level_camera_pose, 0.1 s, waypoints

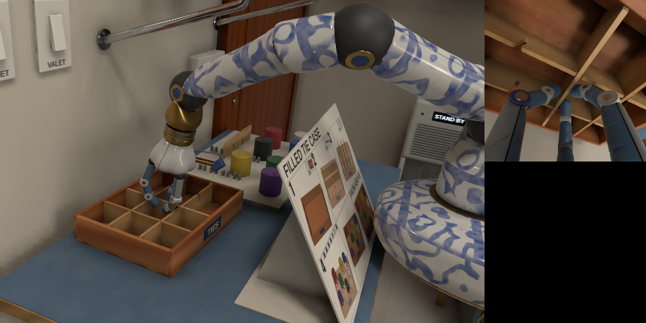R -119 462 849, -17 98 8, -48 -1 -88, 16, tips 0 -16 146, 13 8 146, -14 8 146. Base. Camera 1337, 4 39 92, 100 -10 0
R470616462483598508452499412016t500500500i500500500m500500500 B500500500

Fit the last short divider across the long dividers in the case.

R470614462482598508452499412016t500501500
